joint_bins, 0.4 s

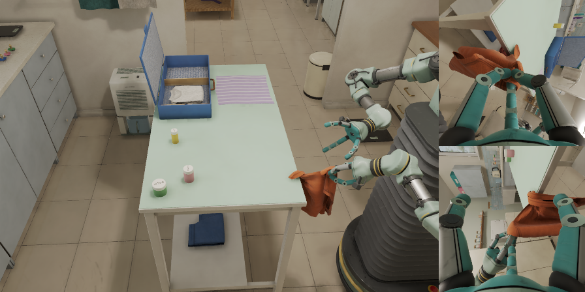R joints 47 43 -93 138 -9 -84 -41, 464 -69 951, 90 41 -17, -34 39 -85, 142, tips 0 -82 146, 71 41 146, -71 41 147. L joints 55 44 -73 132 47 -77 -75, 502 77 935, 66 -44 -61, 72 13 68, 2, tips 0 6 148, 8 -5 148, -9 -7 148. Torso joints 376. Base. Camera 944 952 1855, -2 -75 -66, -100 4 -1

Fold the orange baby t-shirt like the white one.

128 128 128 128 128 128 128 255 128 128 128 128 128 128 128 128 128 170 111 126 108 191 99 137 86 128 128 128 128 128 128 128 128 128 128 128 128 128
